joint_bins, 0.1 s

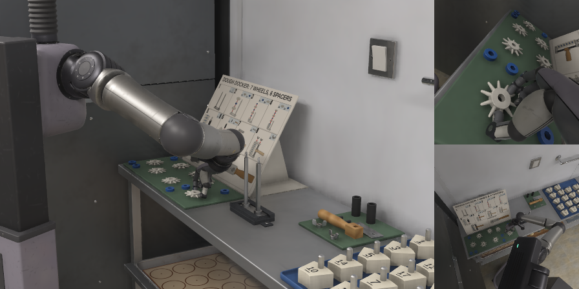R joints 148 110 9 113 -78 -57 -45, 325 -245 7, -23 15 -96, 59 81 -1, 18, tips 14 17 90, 14 59 91, 5 37 56, -9 34 50. Torso joints 779. Base. Camera -977 -1277 593, 78 58 -26, 60 -80 0

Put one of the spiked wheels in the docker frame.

128 127 129 128 129 128 128 10 128 128 128 128 128 128 128 128 128 128 128 128 128 128 128 128
